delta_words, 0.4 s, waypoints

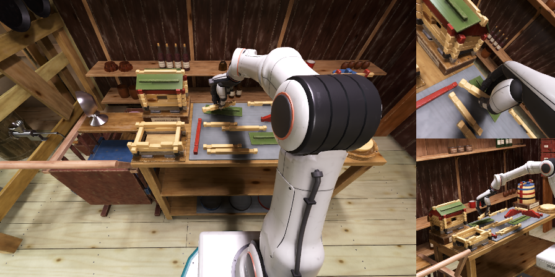R 55 517 695, 1 100 1, -35 0 94, 13, tips 22 50 176, 33 84 178, 9 84 177, -15 61 79, -31 60 72. Base. Camera 634, 0 74 67, 100 0 0

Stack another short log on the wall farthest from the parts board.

R left 83 up 12 near 92 tipnear 1 ccw 26 close 13t502518494i499491497m499492496r500501500l501500500 B500500500
